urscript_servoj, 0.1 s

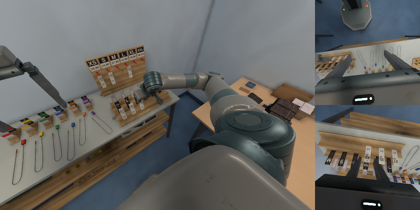R joints 57 52 -61 136 -133 97 -108, 556 -250 129, 51 -1 -86, 1 100 0, 46. L joints 117 35 -87 116 -62 96 -97, 473 131 373, 0 0 -100, 0 100 0, 128. Torso joints 705. Base. Camera 118 -47 620, 53 -39 -75, -60 -80 0
servoj([0.9979, 0.9097, -1.0681, 2.3817, -2.3234, 1.6945, -1.8839]) # right
rq_move(162) # right
servoj([2.0383, 0.6093, -1.5211, 2.0225, -1.0862, 1.6823, -1.6913]) # left
rq_move(0) # left
set_torso([0.705])
set_base([0.000, 0.000, 0.0000])

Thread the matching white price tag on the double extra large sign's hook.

servoj([0.9922, 0.9074, -1.0725, 2.3725, -2.3328, 1.6862, -1.8881]) # right
